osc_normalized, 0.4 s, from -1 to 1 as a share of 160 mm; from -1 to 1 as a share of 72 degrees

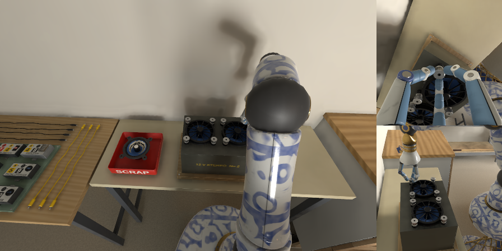R 536 -85 215, 0 0 -100, -100 -6 0, 22, tips 0 -19 147, 16 9 146, -17 10 147. Base. Camera 20 155 711, 69 4 -73, 5 -100 0

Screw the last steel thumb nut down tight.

[-0.004, 0.003, 0.003, -0.001, 0.000, 0.561, 0.64, 0.000, -0.018, -0.003, 0.007, 0.010, -0.002, -0.011, 0.012, -0.002, 0.000, 0.000, 0.000]
